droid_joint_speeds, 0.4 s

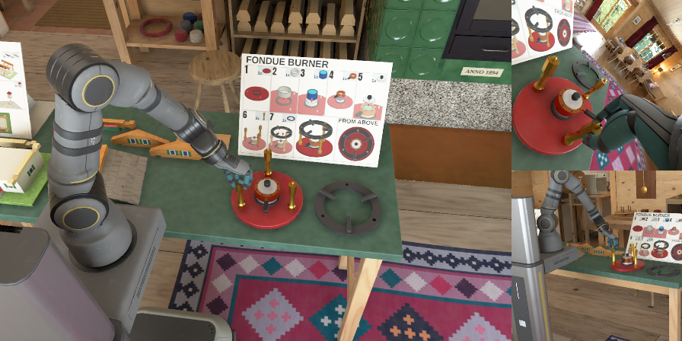R joints 60 14 25 136 105 -39 -54, 284 -259 110, 0 0 -100, -16 -99 0, 9, tips 12 24 104, 13 53 105, 6 37 54. Torso joints 572. Base. Camera -402 -422 936, 66 12 -74, 14 -99 -3

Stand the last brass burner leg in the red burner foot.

[-0.21, 0.47, -0.01, -0.66, 0.88, -0.97, 0.61, 1.00, 0.000, 0.000, 0.000, 0.000, 0.000, 0.000, 0.000, 0.000, 0.000, 0.000, 0.000, 0.000, 0.000]
